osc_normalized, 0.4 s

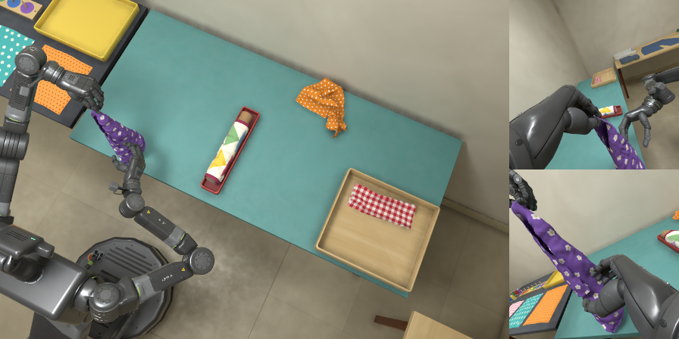R 519 16 205, 30 89 -33, 95 -28 11, 46, tips 15 16 124, 21 77 125, 4 77 125, -13 78 122, -28 80 109. L 575 66 417, -17 -39 -90, -27 90 -34, 0, tips 14 -40 125, 21 -51 126, 4 -48 126, -12 -47 122, -27 -49 110. Base. Camera 291 -616 1626, 25 11 -96, 43 -90 1

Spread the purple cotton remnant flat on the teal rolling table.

[-0.019, 0.103, 0.003, -0.055, 0.021, -0.077, 0.04, 0.000, 0.000, 0.000, 0.000, 0.000, 0.000, 0.000, 0.000, 0.000, 0.000, 0.000, 0.000, 0.000, 0.000, 0.000, 0.000, 0.000, 0.000, 0.000, 0.000, 0.000, 1.00, 0.000, 0.000, 0.000, 0.000, 0.000, 0.000, 0.000, 0.000, 0.000, 0.000, 0.000, 0.000, 0.000, 0.000, 0.000, 0.000, 0.000, 0.000]
